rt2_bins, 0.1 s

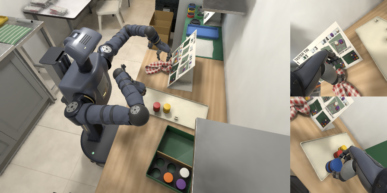R 328 42 137, 2 -7 -100, 97 23 0, 27, tips 15 17 124, 15 75 126, 6 45 63, -10 43 56, -22 42 51. L 451 330 205, 0 0 -100, -100 0 0, 40, tips 15 -19 124, 21 -74 125, 4 -75 125, -12 -75 122, -28 -77 109. Base. Camera 470 -594 1002, -10 58 -81, 99 16 0

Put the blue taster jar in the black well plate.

0 134 121 129 128 128 128 224 128 128 128 128 128 128 128 128 128 128 128 128 128 128 128 128 128 128 128 128 128 148 128 128 128 128 128 128 128 128 128 128 128 128 128 128 128 128 128 128
